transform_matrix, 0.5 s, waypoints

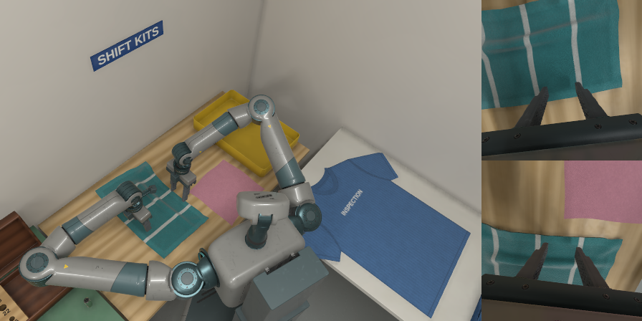R 484 66 863, -3 10 -99, -96 -27 0, 60. L 429 255 862, 3 -10 -99, -96 -27 0, 60. Base. Camera -284 413 2253, 46 -39 -80, -52 -85 11
right matrix: 0.271 -0.962 -0.028 0.484 -0.957 -0.272 0.101 0.066 -0.105 -0.001 -0.995 0.863; gripper: 0.060
left matrix: 0.272 -0.962 0.031 0.429 -0.956 -0.274 -0.104 0.255 0.109 -0.002 -0.994 0.862; gripper: 0.060
base: 0.000 0.000 0.000

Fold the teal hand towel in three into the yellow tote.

right matrix: 0.221 -0.975 -0.025 0.473 -0.970 -0.223 0.097 0.073 -0.101 0.003 -0.995 0.814; gripper: 0.020
left matrix: 0.223 -0.974 0.025 0.424 -0.969 -0.225 -0.100 0.261 0.103 -0.002 -0.995 0.812; gripper: 0.020
